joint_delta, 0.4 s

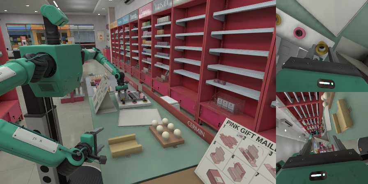R joints 54 86 -98 104 3 56 -46, 412 -350 183, 22 96 -16, 1 -16 -99, 74. L joints 78 92 -113 121 76 -47 -21, 379 447 93, 15 -19 -97, -79 -61 0, 44. Torso joints 753. Base. Camera 647 -1004 618, -8 95 -30, 100 8 -2

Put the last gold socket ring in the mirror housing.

R500500500501500500500500 L485495491489490523498490 B500500500
